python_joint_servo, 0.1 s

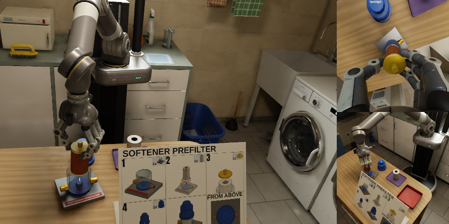R joints 37 45 19 68 -38 81 -95, 671 -295 194, 0 0 -100, 58 81 0, 51, tips 0 -34 175, 30 26 176, 0 40 179, -30 28 177. Torso joints 775. Camera 1481 -435 814, -76 42 -49, 42 90 13
arm.servo_j([0.639, 0.793, 0.333, 1.183, -0.658, 1.422, -1.665])
arm.gripper.move(0.051)
arm.move_thumb(0.000, -0.034, 0.175)
arm.move_index(0.030, 0.026, 0.176)
arm.move_middle(0.000, 0.040, 0.179)
arm.move_ring(-0.030, 0.028, 0.177)
torso.move(0.775)

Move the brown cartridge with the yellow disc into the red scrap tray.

arm.servo_j([0.600, 0.737, 0.337, 1.213, -0.657, 1.458, -1.635])
arm.gripper.move(0.036)
arm.move_thumb(0.000, -0.019, 0.171)
arm.move_index(0.030, 0.025, 0.176)
arm.move_middle(0.000, 0.019, 0.174)
arm.move_ring(-0.030, 0.022, 0.175)
